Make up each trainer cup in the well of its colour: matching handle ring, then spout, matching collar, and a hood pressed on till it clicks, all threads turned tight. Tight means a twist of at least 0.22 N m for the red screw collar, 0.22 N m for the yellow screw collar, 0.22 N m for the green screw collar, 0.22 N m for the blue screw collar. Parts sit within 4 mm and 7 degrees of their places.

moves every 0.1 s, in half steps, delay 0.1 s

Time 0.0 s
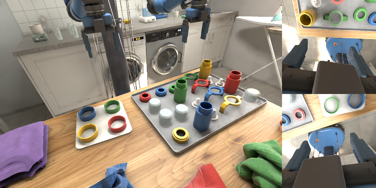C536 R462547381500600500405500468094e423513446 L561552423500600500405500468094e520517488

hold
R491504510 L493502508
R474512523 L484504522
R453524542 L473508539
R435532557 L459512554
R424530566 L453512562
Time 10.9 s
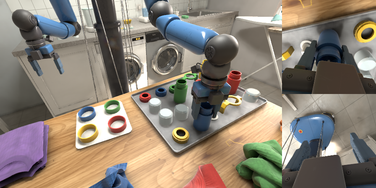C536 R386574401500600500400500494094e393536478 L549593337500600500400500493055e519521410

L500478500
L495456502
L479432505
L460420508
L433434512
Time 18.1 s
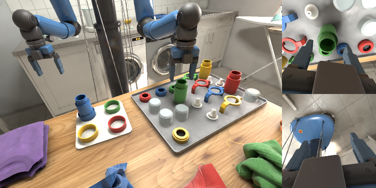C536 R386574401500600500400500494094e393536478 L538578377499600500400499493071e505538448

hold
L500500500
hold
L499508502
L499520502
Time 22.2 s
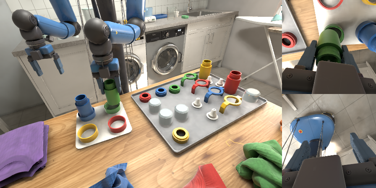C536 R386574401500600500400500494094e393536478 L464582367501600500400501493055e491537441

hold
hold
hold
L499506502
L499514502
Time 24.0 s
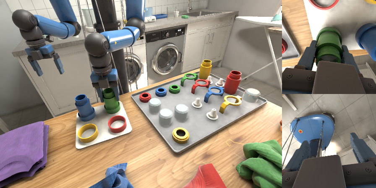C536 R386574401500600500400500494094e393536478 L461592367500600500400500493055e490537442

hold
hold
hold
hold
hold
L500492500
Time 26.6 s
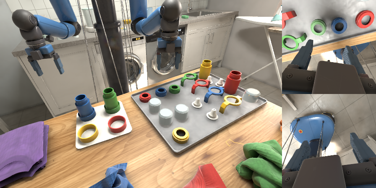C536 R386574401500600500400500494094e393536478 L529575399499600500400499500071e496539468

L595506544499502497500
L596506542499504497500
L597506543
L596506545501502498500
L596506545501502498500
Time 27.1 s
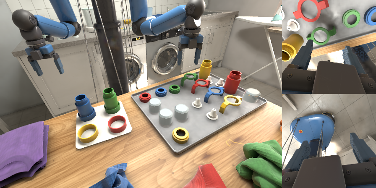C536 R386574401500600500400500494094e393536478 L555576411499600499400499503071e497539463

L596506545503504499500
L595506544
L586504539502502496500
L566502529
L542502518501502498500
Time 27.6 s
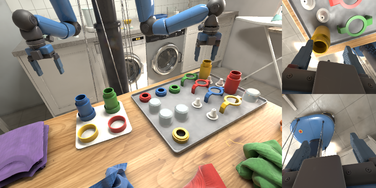C536 R386574401500600500400500494094e393536478 L577578422499600500400499506071e508539457

L519500508
hold
hold
L500508500
L500520500
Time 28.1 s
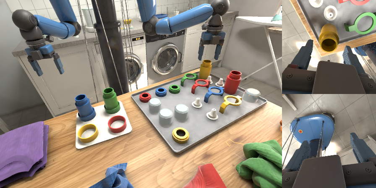C536 R386574401500600500400500494094e393536478 L583578424500600500400500507071e512538456

L500538500
L500552500
L500552500
L500544500
L500528500
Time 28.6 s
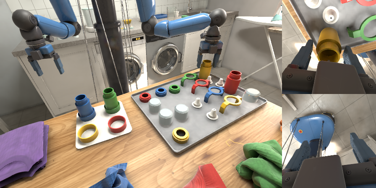C536 R386574401500600500400500494094e393536478 L583590424500600500400500507071e510538456

L500512500498500499460
L500504500500500500460
L499502502500500500460
L500500500500500500460
L500500500500500500490
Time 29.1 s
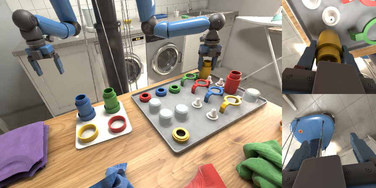C536 R386574401500600500400500494094e393536478 L583593424500600500400500507056e510538456

L500500500500500500490
L500500500500500500490
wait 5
L500480500
L496458498
L489432492
L476418485
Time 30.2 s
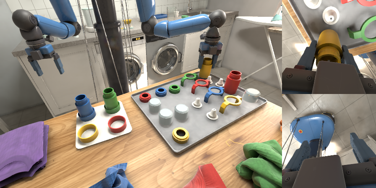C536 R386574401500600500400500494094e393536478 L583589424500600500400500507055e510538456

L458434473500500500500
L439460461
L425482449
L417494442
L413500442
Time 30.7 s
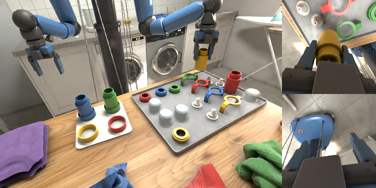C536 R386574402500600500400500494094e393536478 L570574415501600500400501507055e505539457

L411502441
L411502441
L411500441
L414500441
L414502441
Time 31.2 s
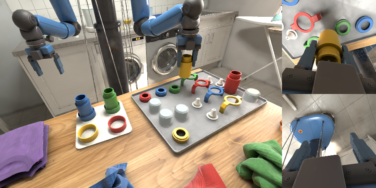C536 R386574402500600500400500494094e393536478 L545574399501600500400501507055e499539460

L411502441
L411500441
L412500440
L412500440
L412502440
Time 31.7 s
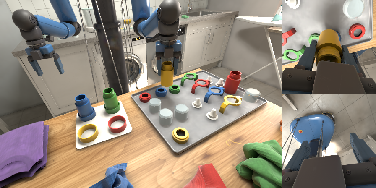C536 R386574401500600500400500494094e393536478 L521574383501600500400501507055e500539456

L412502440
L412500440
L412500440
L410500439
L410500439
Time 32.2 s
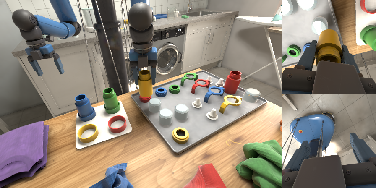C536 R386574401500600500400500494094e393536478 L497575367501600500400501507055e498538444

L412500440
L411500441
L411500441
L412500440
L412502440
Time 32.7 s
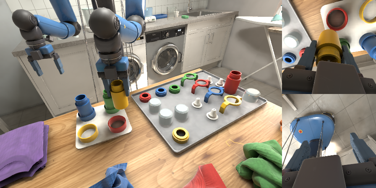C536 R386574401500600500400500494094e393536478 L473575351501600501400501507055e490532427

L414508441
L416524444
L424536451
L444534461
L462526473
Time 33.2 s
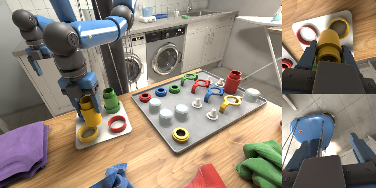C536 R386574401500600500400500494094e393536478 L451579337501600501400501507055e478520409

L482514488
hold
L500500500
hold
hold
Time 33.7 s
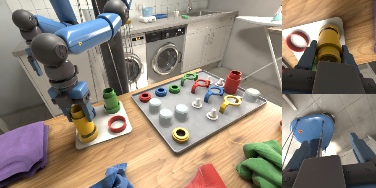C536 R386574401500600500400500494094e393536478 L445584332500600500400500507055e475516405

L500506500
L499514502
L499522502
L500526500
L500526500
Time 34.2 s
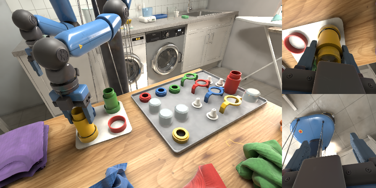C536 R386574401500600500400500494094e393536478 L444586332500600500400500507055e475515405

L500522500
L500514500
L500508500
hold
hold
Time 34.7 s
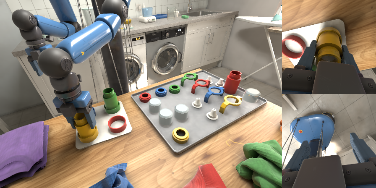C536 R386574401500600500400500494094e393536478 L444592332500600500400500507055e474514403

L502502501500500500516
hold
hold
hold
hold
hold
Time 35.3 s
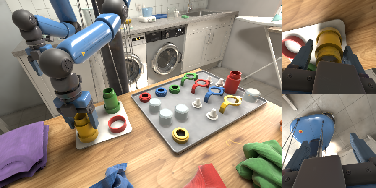C536 R386574401500600500400500494094e393536478 L444593332500600500400500507071e474514403

L499496502
L499478502
L500456500
L502428501
L508410502
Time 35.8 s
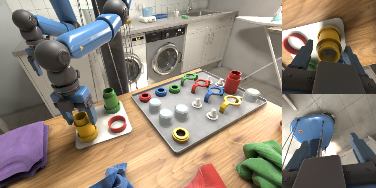C536 R386574401500600500400500494094e393536478 L444586332500600500400500507071e475515405

L525422509
L543448516
L570476526
L591494533
L603504537
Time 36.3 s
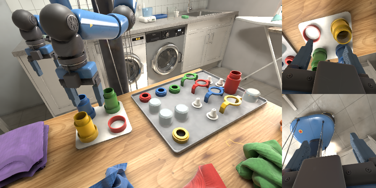C536 R386574401500600500400500494094e393536478 L457571336500600500400500507071e480522411

L605506538
L603508537
L601506536
L601506536
L602506538
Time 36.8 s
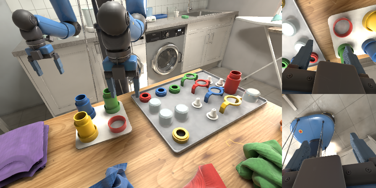C536 R386574401500600500400500494094e393536478 L485572346500600500400500507071e493531423

L602506538
L601506536
L601504536
L600504537
L600506537
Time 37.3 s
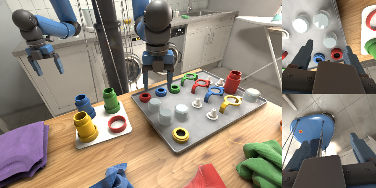C536 R386574401500600500400500494094e393536478 L513573357499600500400500507071e502535433

L601506536
L601504536
L601504536
L601506536
L601506536
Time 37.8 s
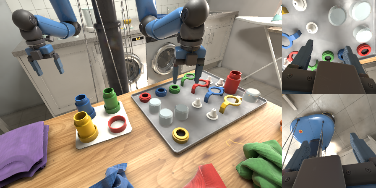C536 R386574401500600500400500494094e393536478 L541575367499600500400499507071e509535437

L601504536
L601504536
L601504536
L601504536
L601502536
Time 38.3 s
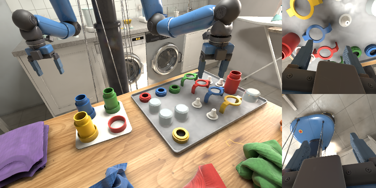C536 R386574401500600500400500494094e393536478 L569576377499600500400499507071e518534437

L601504536
L599504535
L595504535
L575502529
L551502518
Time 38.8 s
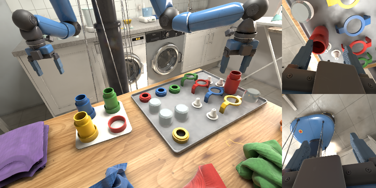C536 R386574401500600500400500494094e393536478 L596578387499600500400499507071e532529435

L526500507
hold
hold
hold
hold
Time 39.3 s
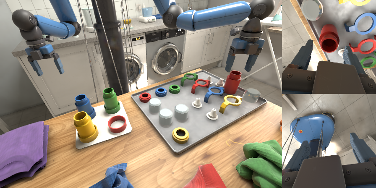C536 R386574401500600500400500494094e393536478 L601578389500600500400500507071e536527435

hold
L499508502
L499520502
L499538502
L500550500
L500552500
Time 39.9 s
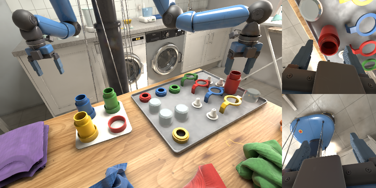C536 R386574401500600500400500494094e393536478 L601583389500600500400500507071e536527435

L501544498
L500528500
L500512500500500500460
L500504500500500500460
L500500500500500500460
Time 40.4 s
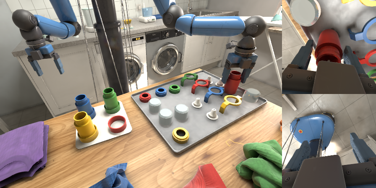C536 R386574401500600500400500494094e393536478 L601593389500600500400500507071e536527435

hold
L500500500500500500460
L500500500500500500490
L500500500500500500490
L500500500500500500490
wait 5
L497482501
L496458500
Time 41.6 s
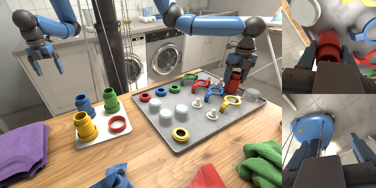C536 R386574401500600500400500494094e393536478 L601593389500600500400500507055e536527435

L488434496
L475420491
L455432483
L437456478
L420480471
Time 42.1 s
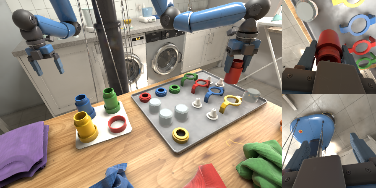C536 R386574402500600500400500494094e393536478 L595576387500600500400500507055e532528435

L407496466
L403500464
L405500465
L403502464
L403502464
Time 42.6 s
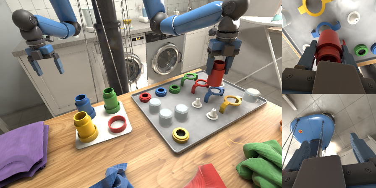C536 R386574401500600500400500494094e393536478 L571574377500600500400500507055e520533436

L403500464
L405500465
L404502467
L403500464
L403500464
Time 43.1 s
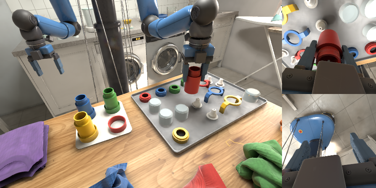C536 R386574401500600500400500494094e393536478 L544574368500600500400500507055e510535437

L405500465
L405502465
L403500464
L403500464
L406500464
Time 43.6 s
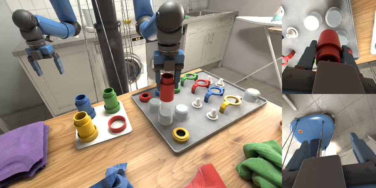C536 R386574401500600500400500494094e393536478 L517575358500600500400500507055e503535434

L404500463
L403500464
L405504465
L405510465
L410524468
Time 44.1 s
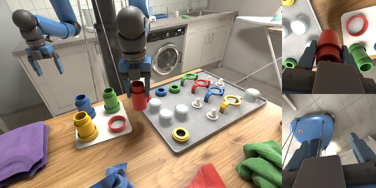C536 R386574401500600500400500494094e393536478 L493575349500600500400500507055e496532426

L420536471
L440534477
L461526484
L481514492
hold
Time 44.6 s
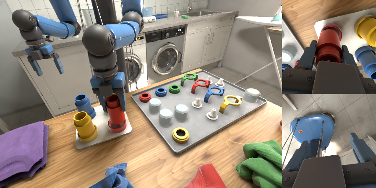C536 R386574401500600500400500494094e393536478 L471583341500600501400500507055e489528419

hold
hold
L501506503
L500514504
L501522503
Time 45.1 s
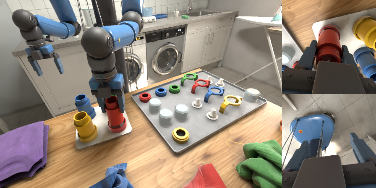C536 R386574401500600500400500494094e393536478 L470584341500600500400500507055e488528419

L500526500
L500524500
L500522500
L500516500
L500508500
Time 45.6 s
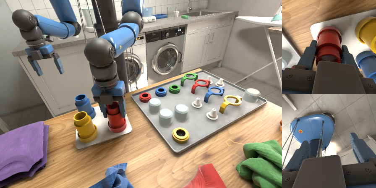C536 R386574401500600500400500494094e393536478 L470591341500600500400500507055e488528419

hold
hold
L499502502500500500516
hold
hold
hold
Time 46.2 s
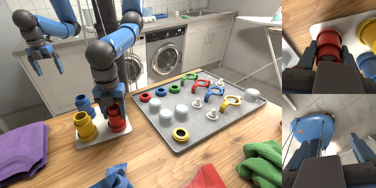C536 R386574402500600500400500494094e393536478 L470592341500600500400500507056e488528419

L500500500
hold
L500496500
L500478500
L502456501
L500430500
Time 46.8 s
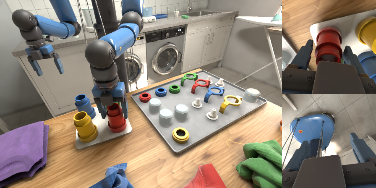C536 R386574401500600500400500494094e393536478 L470592341500600500400500507071e488528419

L504412502500500500497
L514422503500504500500
L531448510501508498500
L559480520501516498500
L584504529500524500500
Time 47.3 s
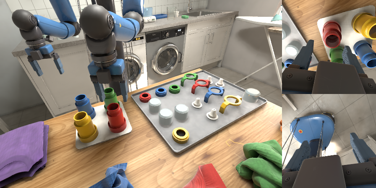C536 R386574401500600500400500494094e393536478 L474572342500600500400500510068e490529419

L597516531500526500500
L600518533500526500500
L599518535501528498500
L598518534501528498500
L597518531501528498500
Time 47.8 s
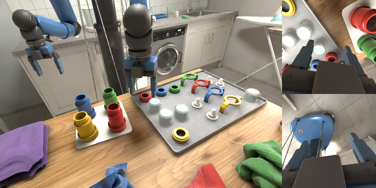C536 R386574401500600500400500494094e393536478 L500575351500600499406500534068e499533429

L598518532501528498500
L600518533500528500500
L600518533500526500500
L598518532501526498500
L598518532501528498500
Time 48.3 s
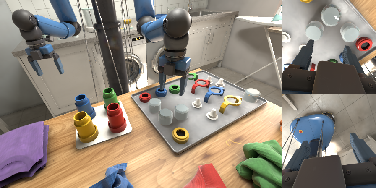C536 R386574401500600500400500494094e393536478 L527580360499600500418500557068e506535436

L598518532499528497500
L598518532499528497500
L598518532500528500500
L598518532500528500500
L598520532499526497500
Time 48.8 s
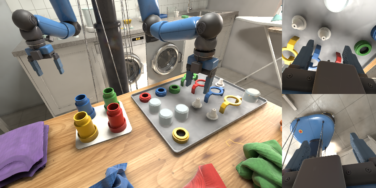C536 R386574401500600500400500494094e393536478 L555585369499600500437500577068e513535437

L592520531501526498500
L572520522501520498500
L549518515499514497500
L523510508
hold
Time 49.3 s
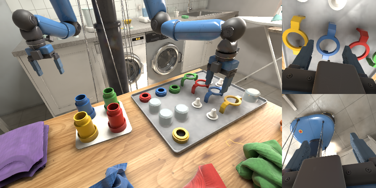C536 R386574401500600500400500494094e393536478 L576591376500600500454500589068e522532435

hold
L498500499
hold
L500504500
L500512500
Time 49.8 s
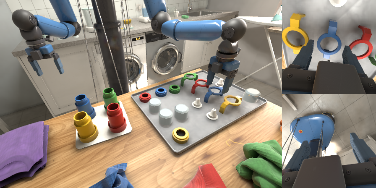C536 R386574401500600500400500494094e393536478 L577591376500600499455501589068e523532435

L498516499
L498516499
L500514500
L500510500
L500506500500500500460
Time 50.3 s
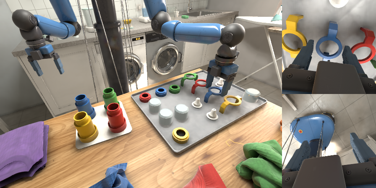C536 R386574401500600500400500494094e393536478 L577596376500600500455500589068e523532435

L500504500502500501460
L500502500500500500460
L500500500500500500460
L499500502500500500490
L499500502500500500490
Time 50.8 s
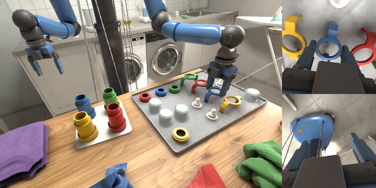C536 R386574401500600500400500494094e393536478 L577597376500600500455500589059e523532435

L500500500500500500490
hold
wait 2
L500478500
L496456498500502500500
L479436489500506500500
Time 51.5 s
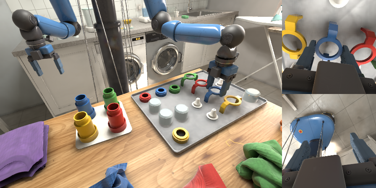C536 R386574401500600500400500494094e393536478 L577595376500600500455500589059e523532435

L459426478500510500500
L441434471502514501500
L427450463502518501500
L413468458499522502500
L405484456499522502500
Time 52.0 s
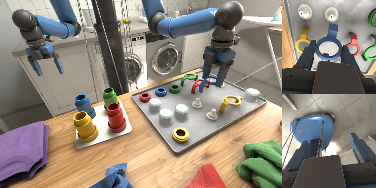C536 R386574402500600500400500494094e393536478 L564578370501600500465500594059e518533434

L402490459502522501500
L398488462500524500500
L398488466499524502500
L399488469499524502500
L397488472499524502500
